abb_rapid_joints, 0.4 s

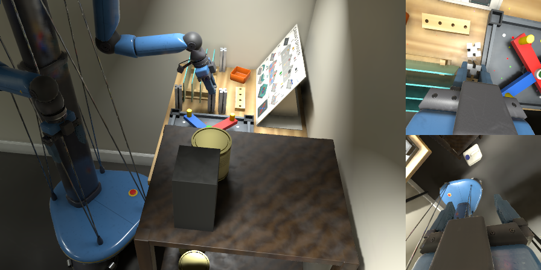R joints 0 -39 142 0 -95 0, 233 -215 190, 14 0 -99, 0 -100 0, 94. L joints 31 -14 113 2 -77 -5, 389 390 128, 34 16 -93, 43 -90 0, 29. Torso joints 818. Base. Camera 1025 -688 1043, -39 62 -69, 84 55 2
T_ROB_R: MoveAbsJ [-0.2,-38.6,141.5,-0.1,-94.6,0.0], vmax, fine, tool0;
T_ROB_R: g_MoveTo 94.0;
T_ROB_L: MoveAbsJ [30.5,-13.6,112.6,1.8,-76.9,-5.3], vmax, fine, tool0;
T_ROB_L: g_MoveTo 29.3;
Set_torso [818.4];
Set_base [0.0,0.0,0.0];

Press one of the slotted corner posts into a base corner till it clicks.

T_ROB_R: MoveAbsJ [-0.2,-38.6,141.5,-0.1,-94.7,0.0], vmax, fine, tool0;
T_ROB_L: MoveAbsJ [22.4,-10.9,123.5,-1.3,-90.5,2.6], vmax, fine, tool0;
T_ROB_L: g_MoveTo 19.2;
Set_base [-0.1,0.0,0.0];
